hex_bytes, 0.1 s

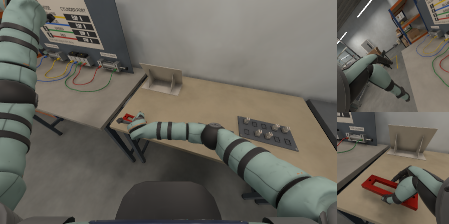R -191 524 373, -58 77 26, 41 0 91, 25, tips 12 12 104, 13 63 105, 5 37 59. L -576 198 507, -29 94 19, 95 31 -6, 81, tips 13 10 103, 18 -89 104, 3 -89 105. Base. Head 0 47. Camera 1428, 0 77 64, 100 0 0

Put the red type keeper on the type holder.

814816735800800800DF38008247F38037DC7F18008007EC800800800800800800000800800800800800800800800800800800800800800
